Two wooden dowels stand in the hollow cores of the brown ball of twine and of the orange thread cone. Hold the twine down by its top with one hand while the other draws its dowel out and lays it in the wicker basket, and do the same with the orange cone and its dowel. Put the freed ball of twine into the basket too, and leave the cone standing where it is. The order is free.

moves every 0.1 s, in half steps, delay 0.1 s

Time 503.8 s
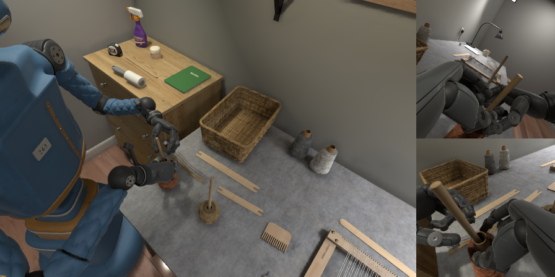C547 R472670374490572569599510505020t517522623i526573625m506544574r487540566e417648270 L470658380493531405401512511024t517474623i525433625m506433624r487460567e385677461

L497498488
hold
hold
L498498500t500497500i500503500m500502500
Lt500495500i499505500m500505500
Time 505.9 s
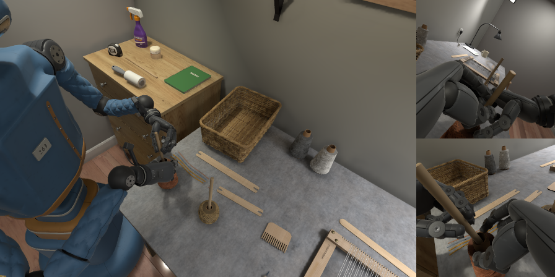C547 R472670374490572569599510505020t517522623i526573625m506544574r487540566e417648270 L469649379493531405401512511006t517465623i524443625m506442625r487460562e388677460

L491424505
L489422505
L489422505
L489422505
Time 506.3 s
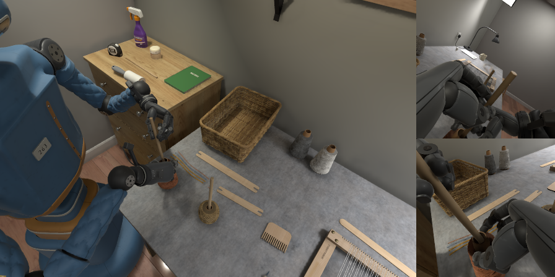C547 R472670374490572569599510505020t517522623i526573625m506544574r487540566e417648270 L467634380493531405401512511006t517466623i524443625m506442625r487460562e396674460

L490424503
L490426503
L489428505
L489438505
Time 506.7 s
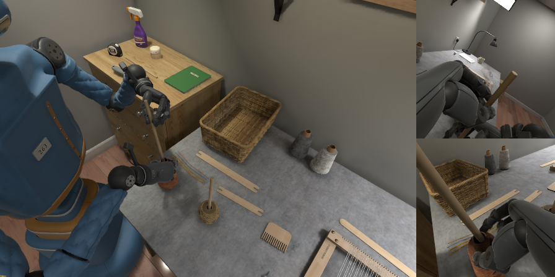C547 R472670374490572569599510505020t517522623i526573625m506544574r487540566e417648270 L465616381493531405401512511006t517465623i524444625m506442625r487460562e406668460

L492452503
L496472500
hold
L498498500
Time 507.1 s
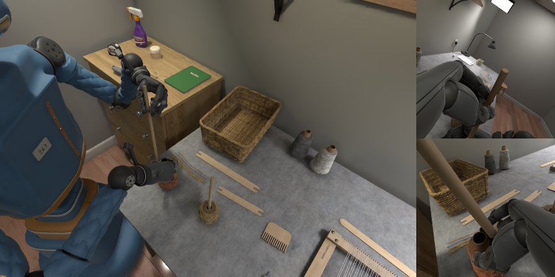C547 R472670374490572569599510505020t517522623i526573625m506544574r487540566e417648270 L465612381493531405401512511006t517465623i524444625m506442625r487460562e411665459

hold
hold
L505500507504500498500
L517500514508502499500
L534502525516504500500t500497500m500502499r500499499
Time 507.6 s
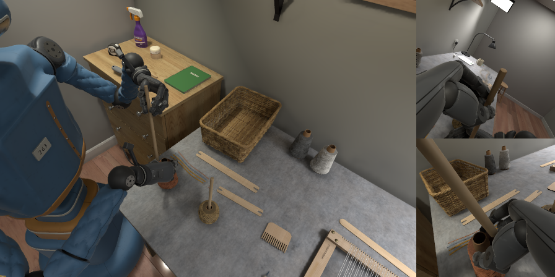C547 R472670374490572569599510505020t517522623i526573625m506544574r487540566e417648270 L468612383492535407401512512005t517465623i524444625m506442625r487460562e412664461

L549506537524506498500
L562508546530506497500
L571508553535508495500
L573510555537508496500t500497499i500502499m500503499
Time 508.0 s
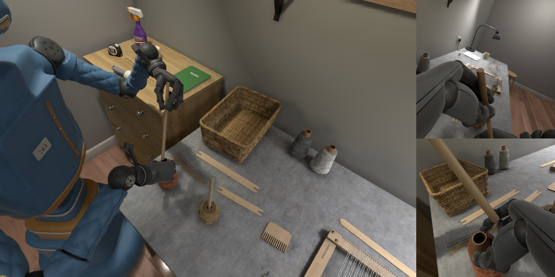C547 R472670374490572569599510505020t517522623i526573625m506544574r487540566e417648270 L480615393489554417402510520004t517464624i524446625m506443624r487459561e421652469

L573510553534506497500
L571510551534506497500
L571510551537508496500
L571512553537508496500
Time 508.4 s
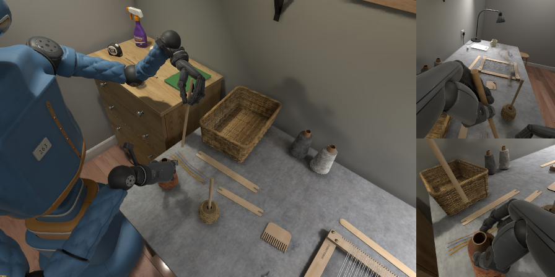C547 R472670374490572569599510505020t517522623i526573625m506544574r487540566e417648270 L497619405485575435404506528003t517464623i524447624m506443624r487459561e429637471

L571512553537506496500
L571512551537506496500
L571512549535508495500
L571514549535508495500
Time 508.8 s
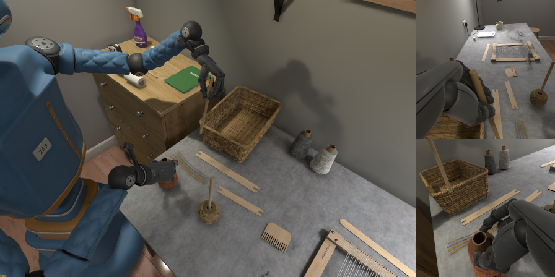C547 R472670374490572569599510505020t517522623i526573625m506544574r487540566e417648270 L513623418484589458406499535003t517464623i524447624m506443624r487459561e437622468

L569516549537506496500
L564520547535506495500
L556526540533506493500
L545542531531502493500t499497499i500500501
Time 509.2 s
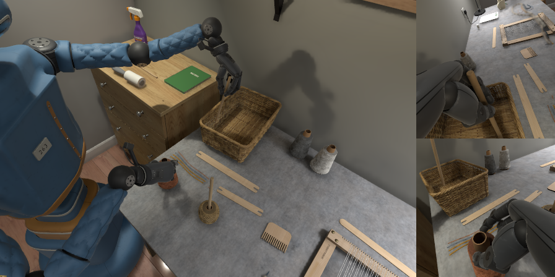C547 R472670374490572569599510505020t517522623i526573625m506544574r487540566e417648270 L528628429485597483408492539002t517464623i524447624m506443624r487459561e442607458

L532560519527500495500
L517578508523498494500
L508588501521498492500
L504594498519496492500
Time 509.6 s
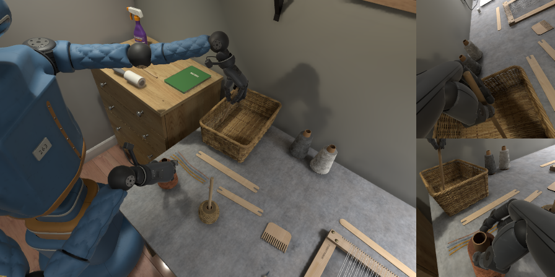C547 R472670374490572569599510505020t517522623i526573625m506544574r487540566e417648270 L534645433489599502408489537002t516464623i524447625m506443624r487459561e443611454

L502594498519496494500
L502592498519496494500
L502588498519496494500
L500584500519498494500t500498500i500501499
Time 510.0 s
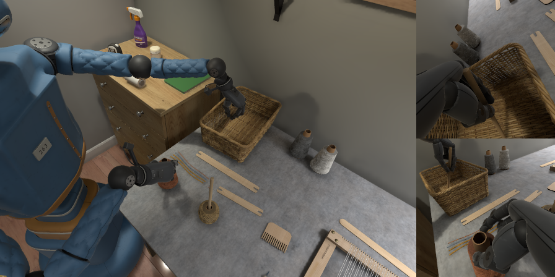C547 R472670374490572569599510505020t517522623i526573625m506544574r487540566e417648270 L535666433493598516406488532003t516464623i524446625m506443624r487459561e442622452

L502576504517498494500
L501562506517498494500
L501550508519498494500
L501544510519500494500
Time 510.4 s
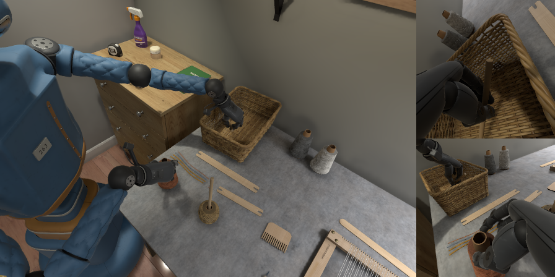C547 R472670374490572569599510505020t517522623i526573625m506544574r487540566e417648270 L537681435497596529405488529002t516464624i524447624m506444624r487459561e441627448

L501544512517500496500t501496499i500501500
L501542512517500496500
L501538510517500496500i500501500
L499532508513500495500
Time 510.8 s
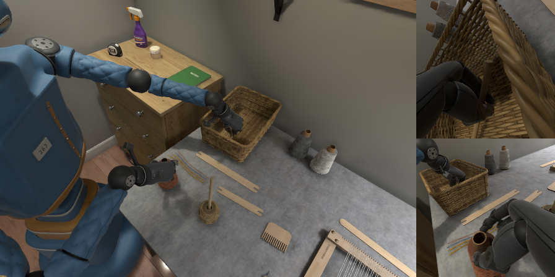C547 R472670374490572569599510505020t517522623i526573625m506544574r487540566e417648270 L538691438499591541405487527000t517461623i524448624m506445623r487459561e441628441

L497522506510500497500
L493512505t500502500i500498500m500498501r500500501e504488462
L492498499502500498500t500508501i501490501m500492501r500501503e501500492
Lt500512501i501486501m500488501r500501505e500504502
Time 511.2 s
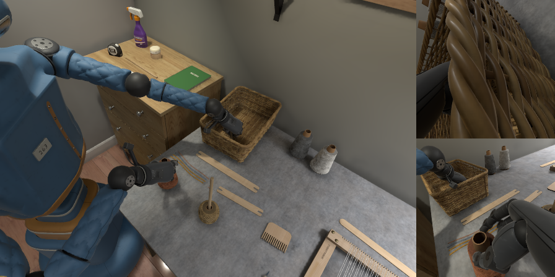C547 R472670373490572569599510505020t517522623i526573625m506544574r487540566e417648270 L539695439501589546405487527004t517464623i524445624m506442624r487459562e442627434

Lt500511500i501487500m500490500
Lm500494500
Lt500503500r500500501
hold
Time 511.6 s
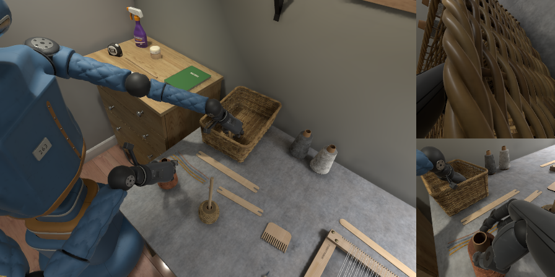C547 R472670374490572569599510505020t517522623i526573625m506544574r487540566e417648270 L539695439501589546404487527025t517474623i525432624m506432624r487460566e442627434

hold
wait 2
R498492500 L492488503t500502500i500498500m500498500e503502508
R496486498t500498500i500501500 L494478503e500504522
R497474494t500495500i500504500r500500501 L492464503500498500500e498508540
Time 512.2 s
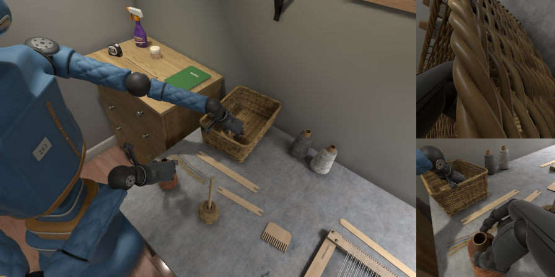C547 R471669373490572569599510505021t517521623i526573625m506544574r487540566e417647270 L539692439501589546404487526029t517476624i526430625m506430624r487460567e442627437

R499464492t500493500i501506500m500500501 L489448505498498502500t500502500i500498500m500498500
R499454492t500494500 L491432509494500501500t500502500i500498500m500498500
R497452490 L495422514490500503500t500502500
R499458490i500501500 L498418520487498505500
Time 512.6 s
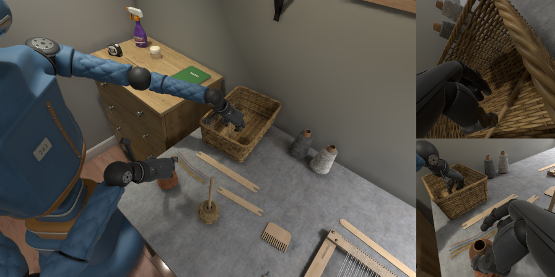C547 R471660371490572569599510505030t517514623i526578625m506544575r487540566e419643268 L538680441499591542404487526033t517478624i526428625m506428624r487460567e441626448

R499470492500498502500 L502414522485498505500
R498482496 L502416524483498504500
L502422522483498504500
L500434520488498503500
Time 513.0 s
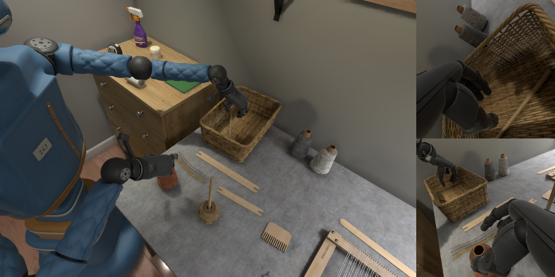C547 R471657370488572569599511505031t517514623i526578625m506544575r487540566e420641267 L540662446495595531404487526034t517478624i526428625m506428624r487460567e443616451

L499450514490498501500
L497472508
hold
hold
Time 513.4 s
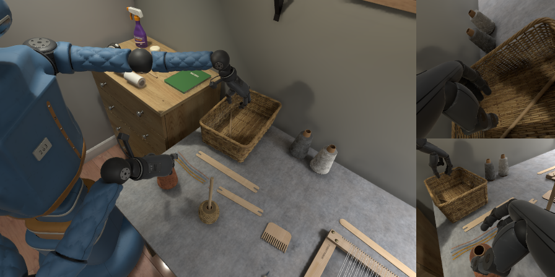C547 R472657370488572569599511505031t517514623i526578625m506544575r487540566e420641267 L540656448495596526404487526034t517478624i526428625m506428624r487460567e444612451

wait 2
L492496499
L490496499
hold
L492498501
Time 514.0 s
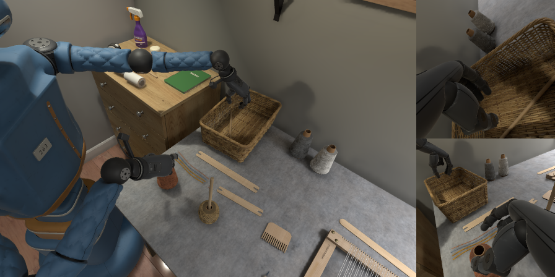C547 R472657370488572569599511505031t517514623i526578625m506544575r487540566e420641267 L540656448495596527404487526034t517478624i526428625m506428624r487460567e443613452

hold
hold
hold
Rt513505501i501509500m500500505r500500501
Rt539525496i503528496m500508528r500498513
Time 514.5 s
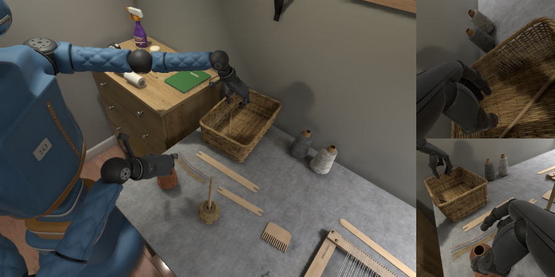C547 R472657370488572569599511505031t517514623i526579625m506544575r487540566e420641267 L540656448495596527404487526034t517478624i526428625m506428624r487460567e443613453

Rt552547481i505551482m500549549r499522544
Rt539564463i505547478m500592531r495571548
Rt503566456i504533478m500592499r491600515
Rm500556480
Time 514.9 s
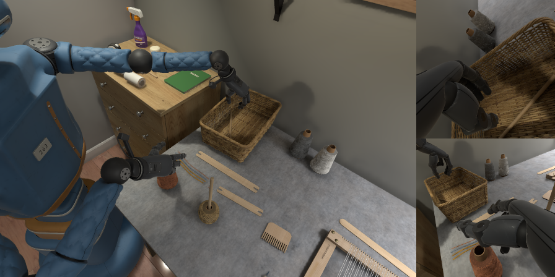C547 R472657370488572569599511505036t577570597i532632607m506613625r484584621e420641267 L540656448495596527404487526034t517478624i526428625m506428624r487460567e443613453

Rt487519487i501505495
Rt494503500i500498501m500498501r499507494
Rt496493509i499491509m500454519r502483510
Rt489487515i498482515m500407500r507430515
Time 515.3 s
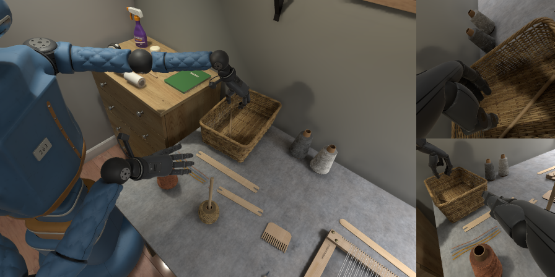C547 R472657370488572569599511505024t562599578i533639601m506642611r479638603e420641267 L540656448495596527404487526034t517478624i526428625m506428624r487460567e443613453

Rt480482515i497477516m500407459r508403479
Rt479486509i498484510m500445444r506425446
Ri499489506m500485462
Rt494494502i499493503
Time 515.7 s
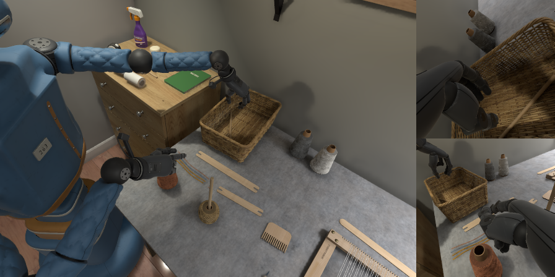C547 R472657370488572569599511505000t540582594i530616618m506540576r487537575e420641267 L540656448495596527404487526034t517478624i526428625m506428624r487460567e443613453

Rt497496502m500500493r500500493
Rt498498501m500501495r500501495
R501502494498500496500t499499501 L493498491496498502500
R506508484499500492500t499500499 L490498483492498501500
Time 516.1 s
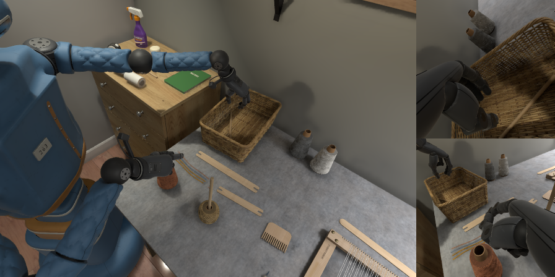C547 R472657370489572568599509505000t535577595i530610620m506540565r487537560e420641266 L540656447494597525404487526034t517478624i526428625m506428624r487460567e443613452

R511518469499498486500t500500499 L485498466484498500500
R516530455498496478500 L481500452478494502500
R522538444497494472500 L476502435470492501500
R524544436495494467500 L473504425466494501500
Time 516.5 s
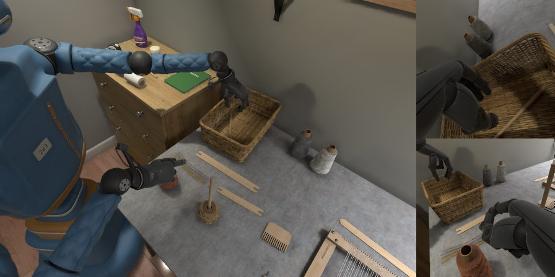C547 R475662362497574567600497508000t535577594i530610620m506540565r487537559e412642259 L537657438493599512404490524034t517478624i526428625m506428624r487460567e442618455

R527546434495494465500 L473504425464494502500e491530507
R527546434495494467500 L473504427464492502500e492530503
R527546434495494467500 L475504427464492502500
R527548434497494466500e461516486 L473506423464492502500
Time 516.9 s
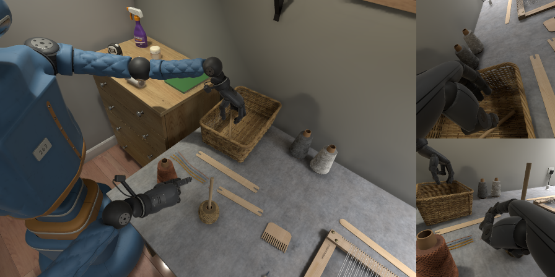C547 R482673347513575565595472513000t535577594i530610620m506540565r487537559e402642252 L532658421491598485402495521034t517478624i526428625m506428624r487460567e439627456

R526548436497494468500e466524495 L473506423464492502500
R524542440497496470500e478516498 L475506425464492500500
R521534448497496472500e492504497 L475506427464492500500
R516526459498496478500e502498500 L473506427464492502500
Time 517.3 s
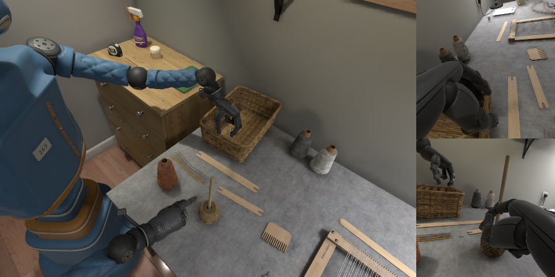C547 R489683333528572564585451518000t535577594i530610620m506540565r487537559e396645250 L527660403492590458401499516034t517478624i526428625m506428624r487460567e435638455

R510514479499498488500e506496501 L473508425464494502500
Re506498503 L475508425464494500500
R498498502 L475508425464492500500
L473506425464492502500
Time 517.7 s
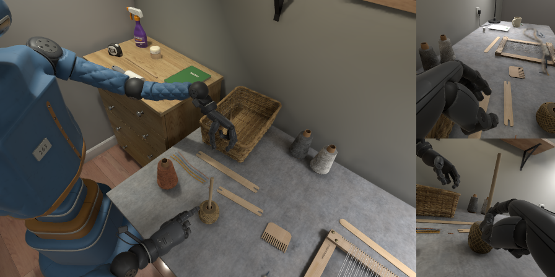C547 R491686329533570564580444520000t535577594i530610620m506540565r487537559e397645251 L522661385494575434401501510034t517478624i526428625m506428624r487460567e430648450

L473508423464492502500e478534476
L473510423464492500500e478532478
L475508427464492500500e477532470
L475508429466494501500e481528470
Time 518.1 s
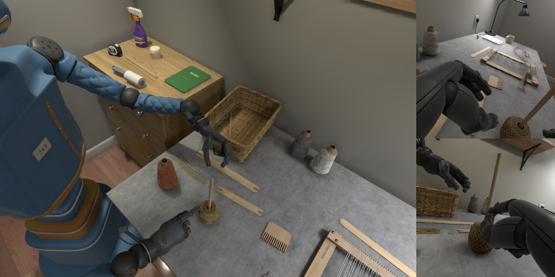C547 R491686329533570564581444520000t535577594i530610620m506540565r487537559e397645251 L516663365498551414400501503034t517478624i526428625m506428624r487460567e425656444

L478506440472494501500e485520472
L482506454478494502500
L488500475488498501500
L495500493496500500500
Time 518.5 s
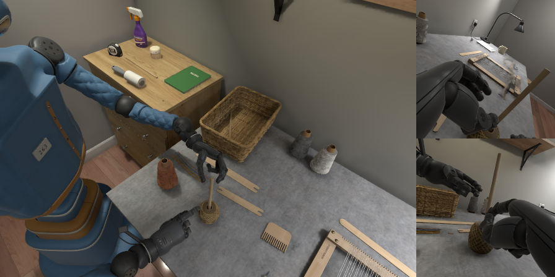C547 R491686329533570564581444520000t535577594i530610620m506540565r487537559e397645251 L513664354501536407400501499034t517478624i526428625m506428624r487460567e421660439

hold
hold
hold
hold
L500496504
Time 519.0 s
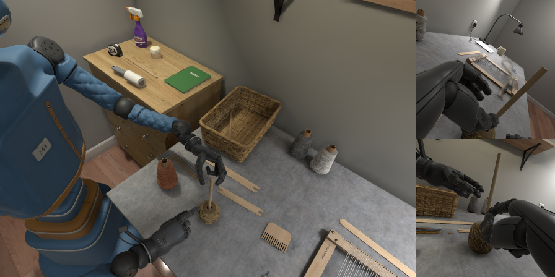C547 R491686329533570564581444520000t535577594i530610620m506540565r487537559e397645251 L513664354501536407400501499034t517478624i526428625m506428624r487460567e421660438

R496496504
hold
L498496502
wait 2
R504500504 L498496498t500495500i500505500m500505500
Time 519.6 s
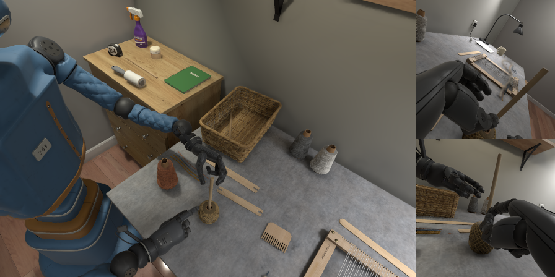C547 R491686329533570564581444520000t535577594i530610620m506540565r487537559e396645251 L513664354501536407400501499034t517478624i526428625m506428624r487460567e422660439

R509502509 L497498494
R517508514 L497500488t500498500i500501500m500501500
R522512516 L498500484500500502500t500496499i500501499m500501499r500500498
R521516516 L496500478t500499500i500501500m500501500r500499500
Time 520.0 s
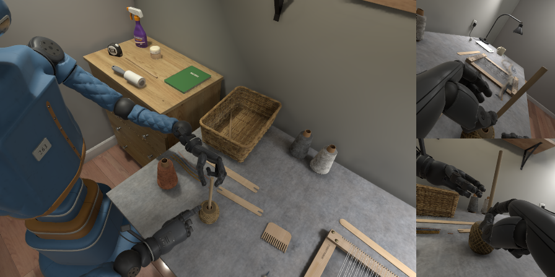C547 R494688331532570564581444520000t535577594i530610620m506540565r487537559e400646254 L513665352501536407400501499026t517474624i525432625m506432624r487460566e422660436

R517520514 L496502476t500497500i500502500m500502500r500500499
R509522509 L496502476t500498500m500502500r500500498
R503518506 L496500476t500501500m500500501r500500501
R498516504 L496500480m500499500
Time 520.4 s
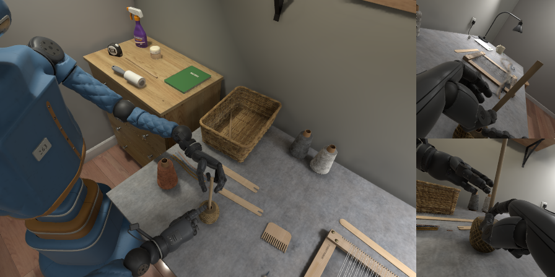C547 R498694333533570564581444520000t535577594i530610620m506540565r487537559e403648257 L513666346501536407400500499022t517472623i525433624m506434624r487460565e422659432

R496514502 L498498482i500499500m500499500r500500502
Ri500498501 L497500486
L499498490e510490497
Re508494501 L498498496
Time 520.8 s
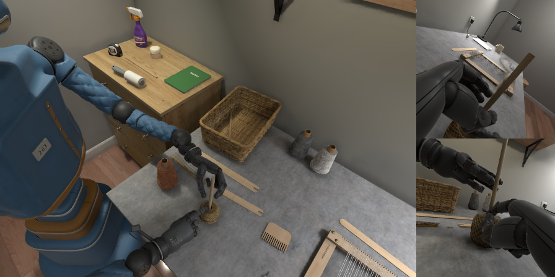C547 R498695333533569564580444520000t535577594i530614619m506540565r487537559e403649258 L513666342501536407400500499024t517473623i525433624m506433624r487460567e423658430

Ri499495502
L496496502
Ri499494503 Lt500498500i500502500m500503500
Ri499494503 Lt500495500i500504500m500505500
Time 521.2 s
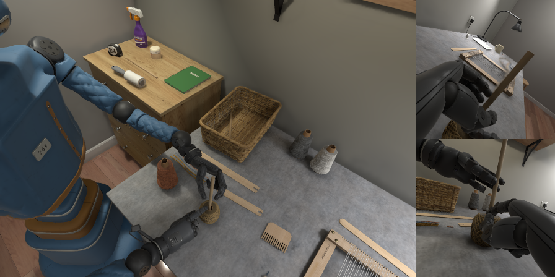C547 R498695333533569564580444520000t535577594i530613619m506540565r487537559e404649258 L513666342501536407400500499024t517473623i525433624m506433624r487460567e424658430

Ri499493503
Ri499494502 Lt500496500i500504500m500505500
Ri499494502 Lt500496500i500504500m500505500
Lt500496500i500504500m500505500
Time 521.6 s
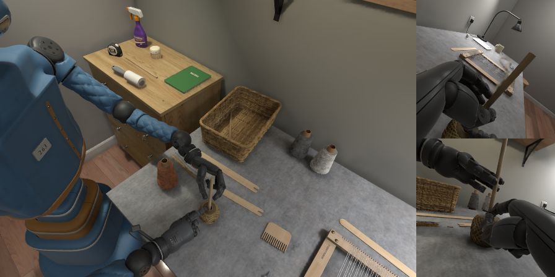C547 R498695333533569564580444519000t535577594i530610621m506540565r487537559e404649258 L513666342501536407400500499014t517468623i525437624m506439625r487460567e424658430

Lt500496500i500504500m500505500
Lt500501500i500504500m500501500
Li500504500
Li500504500
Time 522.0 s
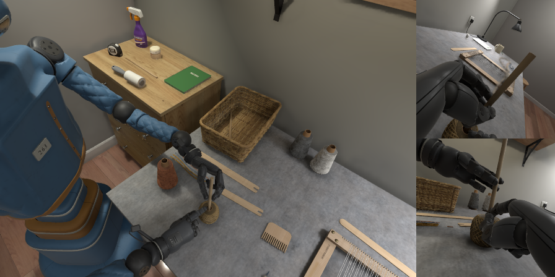C547 R498695333533569564580444520000t535577594i529609621m506540565r487537559e404649258 L513666342501536407400500499009t517467624i524443625m506442625r487460567e424658430

Li500505500
Lt500498500i500501500m500501500
Ri500497501 Lt501494499i500501499m500502499r500500499
Lr500500497
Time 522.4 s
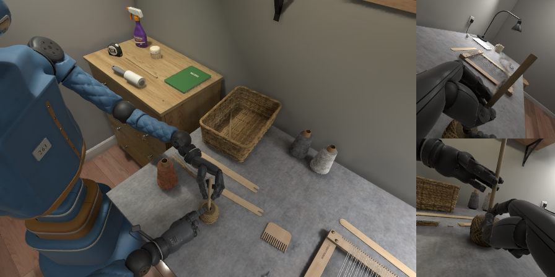C547 R497696333533569564580444520000t535577594i529609621m506540565r487537559e404649258 L513666342501536407400500499008t517468624i524444625m506443625r487460567e424658430

Ri500497500 Li500502499m500503499
Lt500496499i500503499r500500497
Ri500498500 L498494502r500500498
Ri500497501 L498488502r500499498
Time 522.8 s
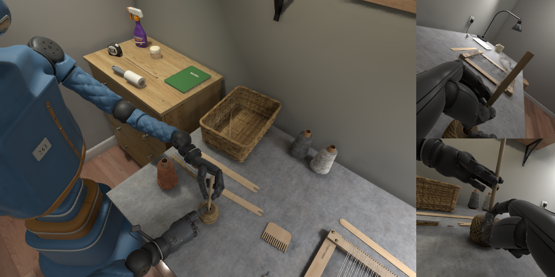C547 R497696333533570564580444520000t535577594i529608621m506540565r487537559e404649258 L513666342501536407400500499006t517466624i524444624m506443625r487460563e424658430

L498478502
L498464502
L498448502
Ri500498501 L496436502
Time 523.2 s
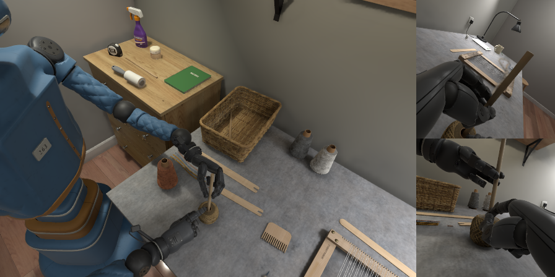C547 R497696333533570564581444520000t535577594i529608621m506540565r487537559e404649258 L513661342501536407400500499006t517467624i524444624m506444625r487459562e425657430

L496428502
Ri500499501 L498426502
Ri500500501 L498430502
L498442502e523472510
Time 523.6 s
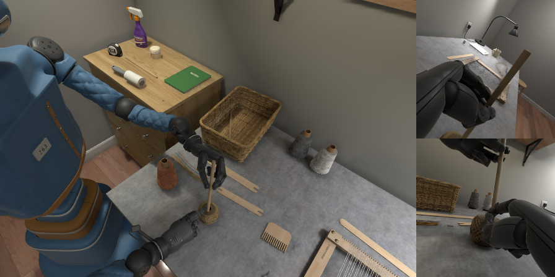C547 R497696333533570564581444520000t535577594i529609621m506540565r487537559e404649258 L513646342501536407400500499005t517466624i524445624m506444624r487459562e428653430

L498454502e524470518
Ri500499500 L498474504e515480512
L496490502e506492503
Le502498498
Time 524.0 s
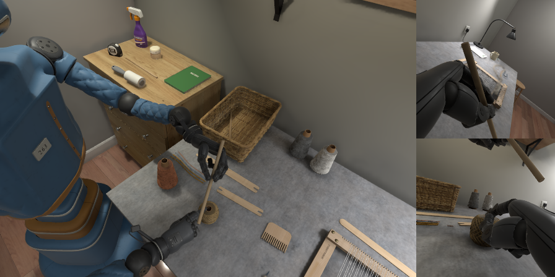C547 R497696333533570564581444520000t535577594i529609621m506540565r487537559e404649258 L513638342501536407400500499003t517465623i524447624m506444624r487459562e431649433

Ri500500499
L498496504
L501494512504502498500
Ri500498501 L504490522508504497500
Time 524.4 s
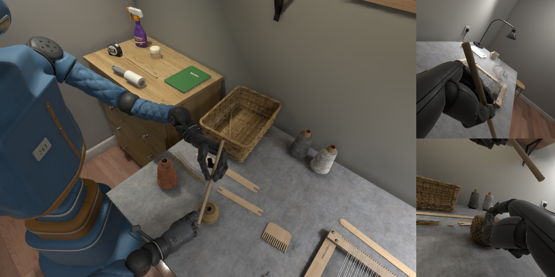C547 R497696333533570564581444520000t535577594i530610620m506540565r487537559e404649258 L513638343500537407400500500003t517465623i524447624m506444624r487459562e431649433

L508484543515506495500
L510478561521510492500
Ri500499501 L514474578525512488500
L518472586529514487500
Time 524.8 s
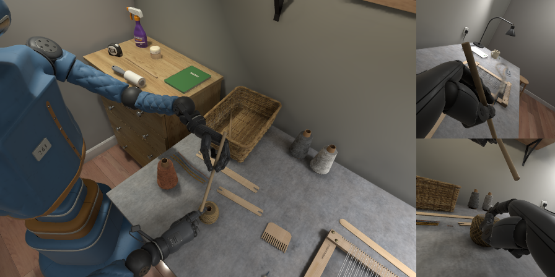C547 R498696333533570564581444520000t535577594i530610620m506540565r487537559e404649258 L515635353497548412400505506003t517465623i524447624m506444624r487459562e435642442

R498498502 L519472588531514487500
L520472586531514487500
L518472586531514487500
L517472588531514487500
